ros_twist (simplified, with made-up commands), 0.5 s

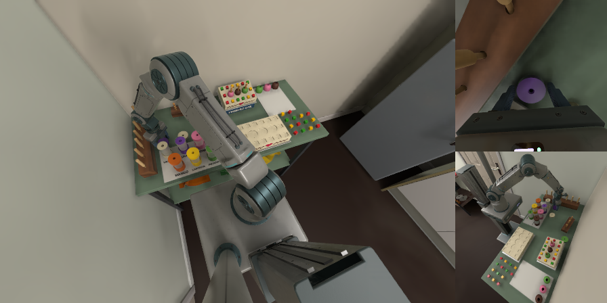R 538 306 15, 0 -1 -100, 69 -72 0, 68. Base. Camera -15 128 734, 45 -17 -88, -35 -94 0

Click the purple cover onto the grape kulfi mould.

twist: {linear: {x: 0.000, y: -0.001, z: 0.025}, angular: {x: 0.00, y: 0.00, z: 0.00}}
gripper: {position: 0.047}
cmd_vel: {linear: {x: 0.000, y: 0.000}, angular: {z: 0.000}}
